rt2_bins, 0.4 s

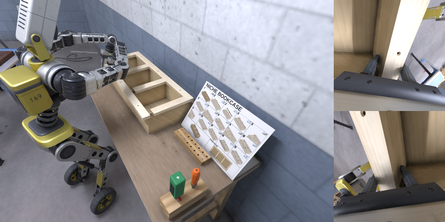R 446 87 129, -37 13 -92, 87 -31 -39, 58. L 497 229 129, -37 13 -92, -87 31 39, 55. Base. Camera -212 -922 810, 59 47 -66, 63 -78 1

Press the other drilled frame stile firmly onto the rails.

0 129 128 128 129 131 127 215 130 128 128 129 132 127 222 128 128 128
